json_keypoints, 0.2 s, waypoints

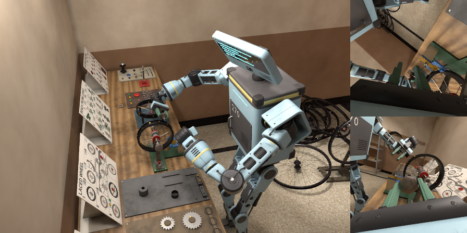R 441 -310 164, 0 100 0, 87 0 50, 47. L 349 -49 193, -36 -70 -61, 87 -1 -50, 32. Base. Camera 711 1093 1166, -20 -79 -58, -97 25 -1
{"right": {"points": [441.5, -430.1, 164.0, 412.2, -310.2, 147.2, 470.3, -310.0, 180.8]}, "left": {"points": [392.2, 35.2, 266.5, 371.4, -49.1, 179.6, 326.1, -48.8, 205.9]}, "base": [0.0, 0.0, 0.000]}

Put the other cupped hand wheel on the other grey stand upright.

{"right": {"points": [511.0, -412.4, 158.7, 487.2, -292.2, 144.4, 536.7, -292.6, 173.1]}, "left": {"points": [392.2, 35.4, 265.8, 371.4, -49.2, 179.3, 326.0, -48.7, 205.6]}, "base": [0.3, -0.3, 0.000]}
